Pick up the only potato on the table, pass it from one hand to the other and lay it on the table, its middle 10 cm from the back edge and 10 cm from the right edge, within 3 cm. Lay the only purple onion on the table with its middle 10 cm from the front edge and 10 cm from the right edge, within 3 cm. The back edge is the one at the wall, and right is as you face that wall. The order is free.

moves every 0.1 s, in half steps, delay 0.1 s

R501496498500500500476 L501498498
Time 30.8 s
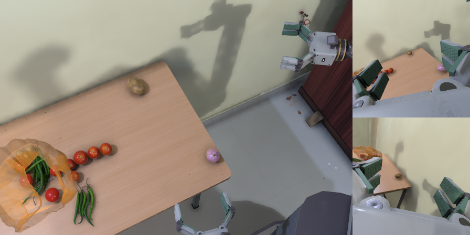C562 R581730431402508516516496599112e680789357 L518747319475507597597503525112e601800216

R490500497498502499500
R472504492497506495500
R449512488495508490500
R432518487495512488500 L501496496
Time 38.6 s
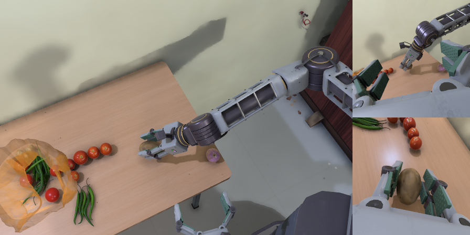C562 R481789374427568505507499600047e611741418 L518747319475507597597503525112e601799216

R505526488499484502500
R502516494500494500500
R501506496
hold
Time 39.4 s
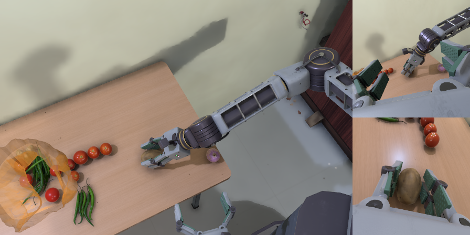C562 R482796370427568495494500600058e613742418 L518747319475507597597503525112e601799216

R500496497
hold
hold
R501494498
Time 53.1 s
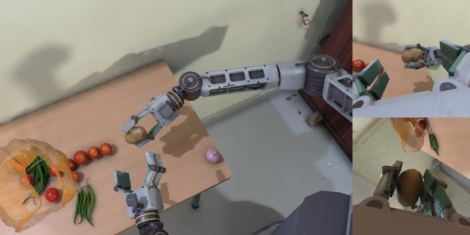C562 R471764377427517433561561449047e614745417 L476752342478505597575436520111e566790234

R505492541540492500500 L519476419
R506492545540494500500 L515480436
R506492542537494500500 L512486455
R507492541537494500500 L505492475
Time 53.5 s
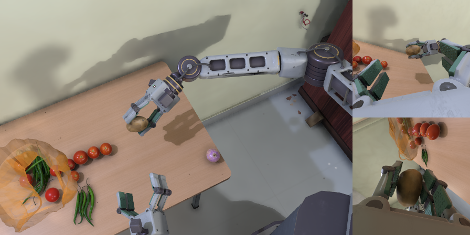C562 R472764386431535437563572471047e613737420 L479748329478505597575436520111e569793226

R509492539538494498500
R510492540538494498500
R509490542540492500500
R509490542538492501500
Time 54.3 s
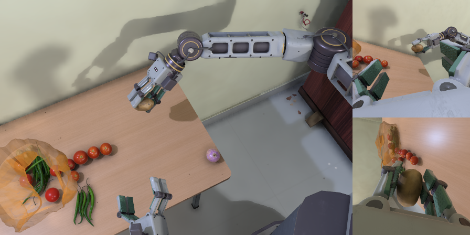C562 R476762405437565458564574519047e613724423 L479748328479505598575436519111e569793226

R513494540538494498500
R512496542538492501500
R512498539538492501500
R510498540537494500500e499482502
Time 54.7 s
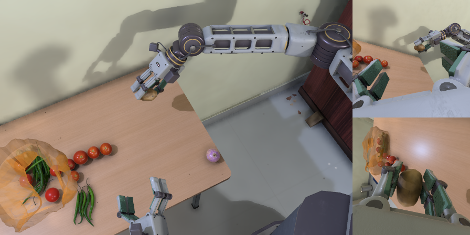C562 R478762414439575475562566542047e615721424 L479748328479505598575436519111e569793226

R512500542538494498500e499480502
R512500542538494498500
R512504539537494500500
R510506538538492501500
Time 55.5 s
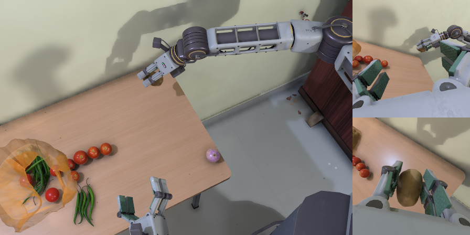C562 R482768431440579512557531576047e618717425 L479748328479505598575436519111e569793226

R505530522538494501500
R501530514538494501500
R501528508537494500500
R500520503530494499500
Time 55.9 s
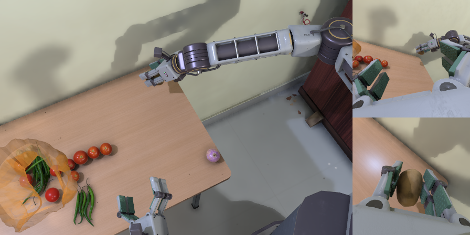C562 R482774435439574528554512584047e618718425 L479748328478505598575436519111e569793226

R500514500523496501500 L501496496
R501504498513498500500
hold
hold
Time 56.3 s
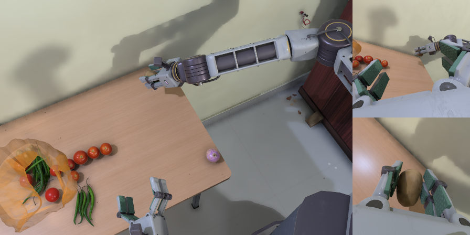C562 R482777436439570537551500586047e617720425 L479748328479505598575436519111e569793226

R500500497
R493516502
R489536504
R488550505e475516489 L501498498
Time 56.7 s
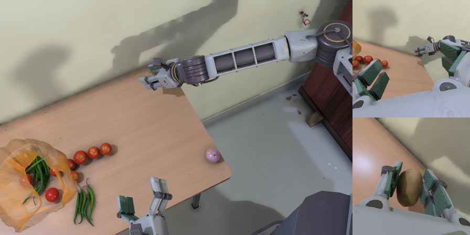C562 R481781437439570537552500586047e615721424 L479748328478505598575436520111e569793226

R489556507e471516488
R492550503
R497540500
R500524497
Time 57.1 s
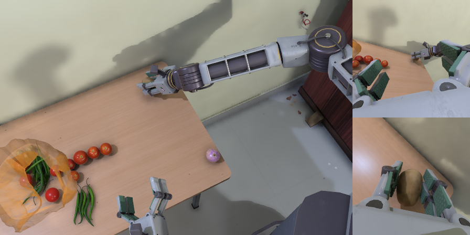C562 R479793438439570537552500586047e611724422 L479748328478505598575436519111e569793226

R503514497500498500500
R503504497
hold
R501496498
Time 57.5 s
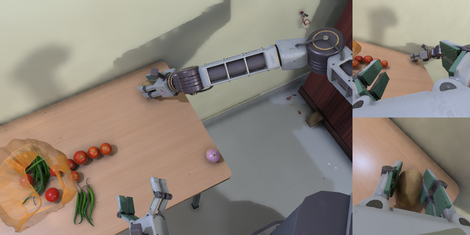C562 R479795438439570536551500586047e611725422 L479748328478505598575436519111e569793226

hold
hold
R503500497
R503504497
hold
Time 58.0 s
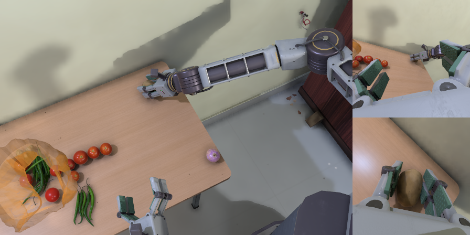C562 R479796438439570536551500586047e611726422 L479748328479505598575436519111e569793226

R501502498
hold
hold
R501502498500500500537
hold
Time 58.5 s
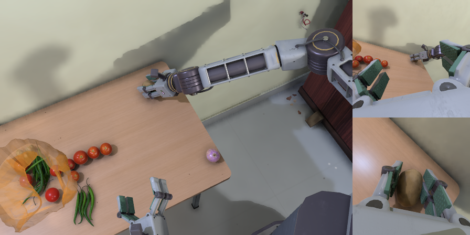C562 R479796438439570536551500586050e611726422 L479748328479505598575436519111e569793226

hold
hold
hold
hold
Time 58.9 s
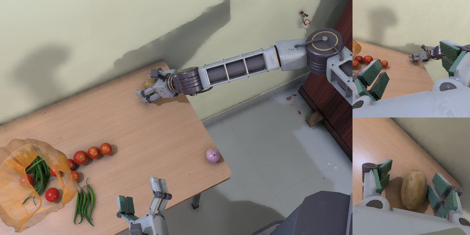C562 R479797438439570536551500586085e611726422 L479748328479505598575436519111e569793226

R507486495
R513470490
R526450482
R539436473
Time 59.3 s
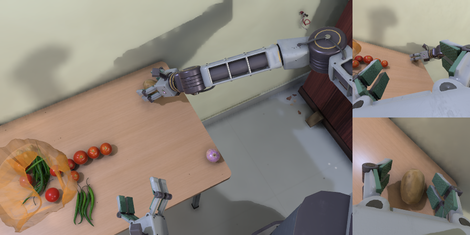C562 R481792436438570536551500586085e614724423 L479748328479505598575436519111e569793226

R552428463500496500500
R562428455500490497500
R570434449500480497500
R574440444500472497500e576468515
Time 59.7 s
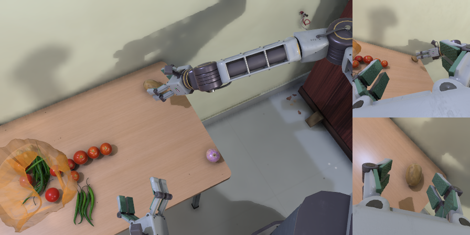C562 R493777428436570532544500590084e628719427 L479748328479505598575436519111e569793226

R577450440500468494500
R580454437500468494500
R581460433500468494500
R582468431498466496500
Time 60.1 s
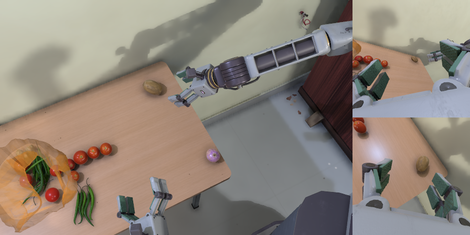C562 R510768415433572517523498597084e646714429 L479748328479505598575436519111e568793226

R584474429498466496500
R584480429500468494500
R582486425500468494500
R580494424498466496500
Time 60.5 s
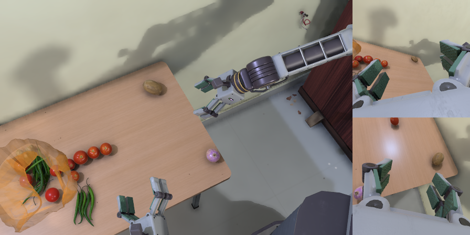C562 R527764401433574501500498600084e662713426 L480748328479505598575436519111e568793226

R580504421498466496500
R577512421500466494500
R566524422500466494500
R550536429498468496500
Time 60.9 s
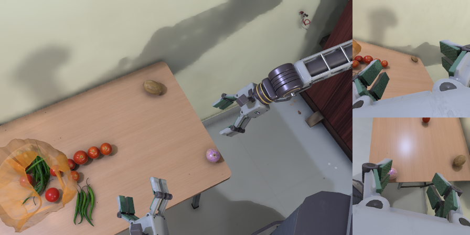C562 R542767385437576486476499597084e674711423 L480748328479505598575436519111e568793226

R530542444500470497500
R508542462500474497500
R497528479500482497500
R497512492
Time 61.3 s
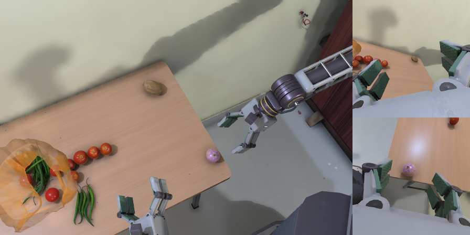C562 R545775377442577474459500591084e672712423 L479748328478505598575436520111e568793226

hold
R503496497
hold
R495506496
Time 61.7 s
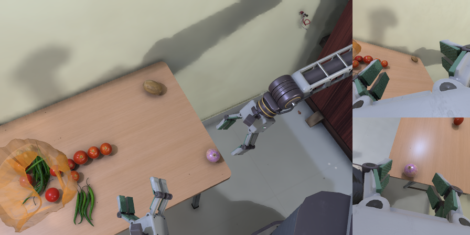C562 R545776376443578474459500591085e672712424 L480748328479505598575436519111e568793226

R484524491
R469544484
R457560479
R454562477500500500500
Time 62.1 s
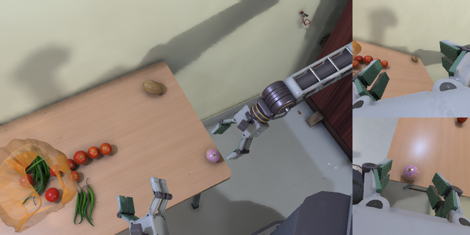C562 R539785374443578474458500591084e662714426 L479748328478505598575436520111e568793226

R463554479e429516513
R472538484e447510507
R482522490
R492514494
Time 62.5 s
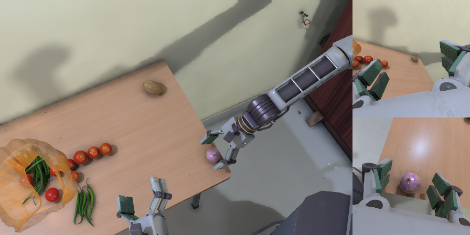C562 R532794371443578474459500591084e651717428 L479748328478505598575436519111e568793226

hold
hold
hold
R501496498500500500460
R501496498500500500460
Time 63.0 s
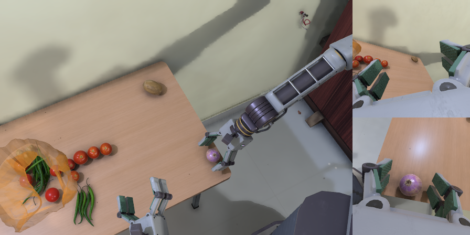C562 R532795371443578474458500591084e650718428 L479748328478505598575436519111e568793226

R500496497500500500460
R500498497500500500460
R501498498500500500460
R501498498500500500490
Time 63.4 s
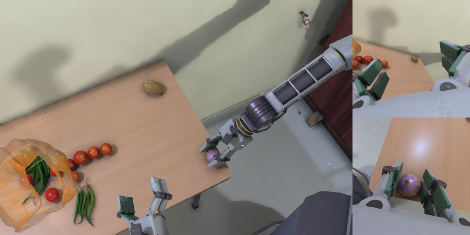C562 R532795371443578473458501591045e650718428 L479748328479505598575436519111e568793226

R501498498500500500490
R503498497500500500490
hold
hold
R500488497
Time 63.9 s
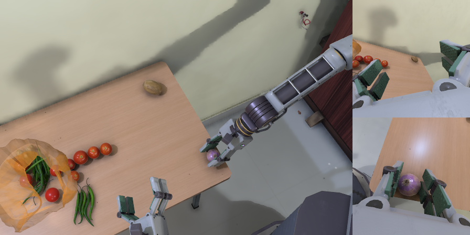C562 R532795371443578473458501591044e650718428 L479748328479505598575436519111e568793226

R495468496
R477452491502504501500
R450450481502510501500
R431470476500516500500
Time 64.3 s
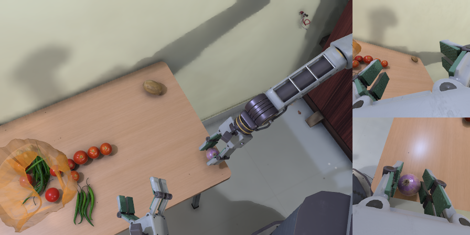C562 R529789370442578475460500592044e646717429 L480748328478505598575436519111e568793226

R430506477500522500500
R446532480500524500500
R469538487502522501500
R487532494502514501500
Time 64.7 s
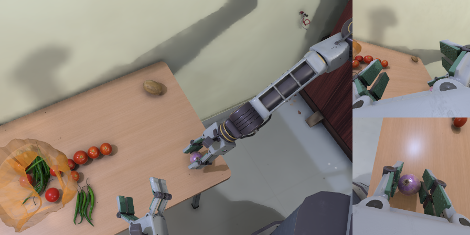C562 R515791366440578484475501597044e631722428 L479748328478505598575436520111e568793226

R497522497
R501512498500502500500
hold
hold
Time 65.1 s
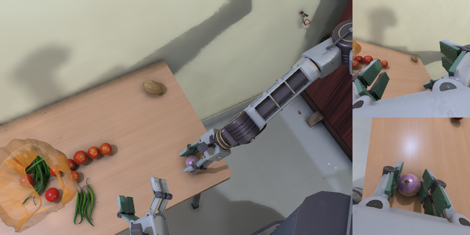C562 R514795366438577487479500598044e630723427 L480748328478505598575436519111e569793226

R501506498500500500532
hold
hold
hold
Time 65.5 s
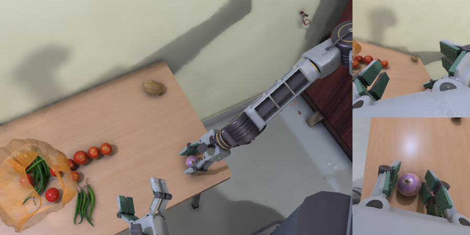C562 R514796366438578487479500598072e630723427 L479748328478505598575436520111e568793226

R503492497
R508478499
R517460501
R526440504
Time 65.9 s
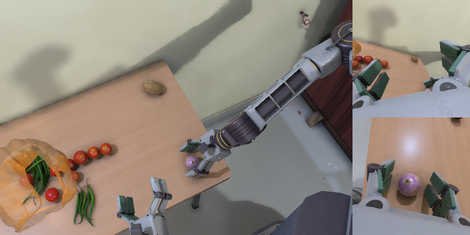C562 R515794366438577487479500598076e632722428 L479748328479505598575436519111e568793226

R533424504
R537412506
R539406507
R537412506
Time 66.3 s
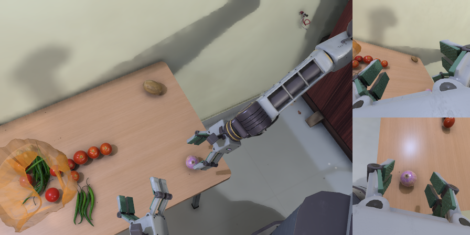C562 R522778367438577487479500598076e643717429 L479748328479505598575436519111e568793226

R536422504
R527438502
R520454501
R510474501
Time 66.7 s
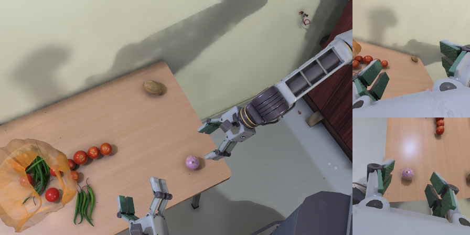C562 R528763368438577487479500598076e650713428 L480748328479505598575436519111e568793226

hold
hold
hold
hold
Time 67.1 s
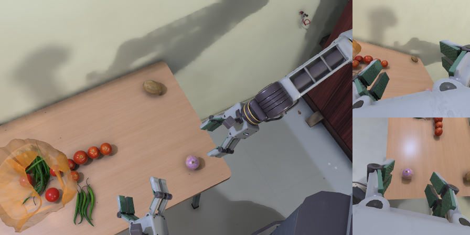C562 R529761369438578487479500598076e651713428 L479748328479505598575436519111e568793226

hold
hold
hold
hold
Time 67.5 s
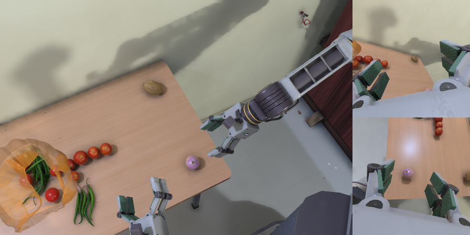C562 R529761369438578487479500598076e651713428 L479748328479505598575436519111e568793226

hold
hold
hold
hold
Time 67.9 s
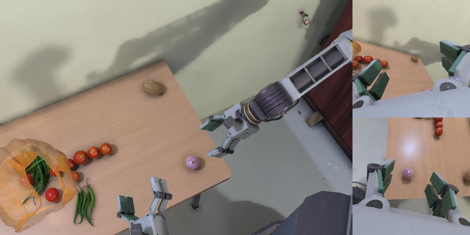C562 R529761369438578487479500598076e651713428 L479748328479505598575436519111e568793226

done
